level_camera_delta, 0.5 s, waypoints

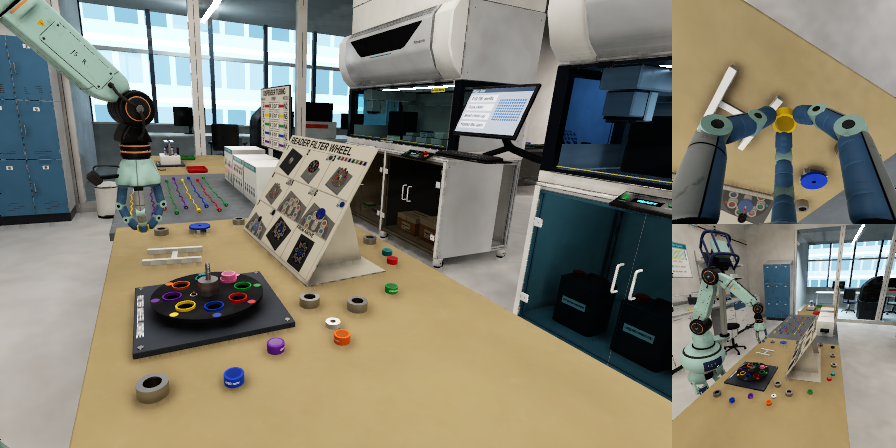R -426 257 855, 0 100 1, -40 -1 92, 19, tips 0 -17 146, 16 9 146, -14 8 146. Base. Camera 328, 1 27 96, 100 -4 0

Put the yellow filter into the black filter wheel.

R612470334499520499485t500510496i487493493m514492492
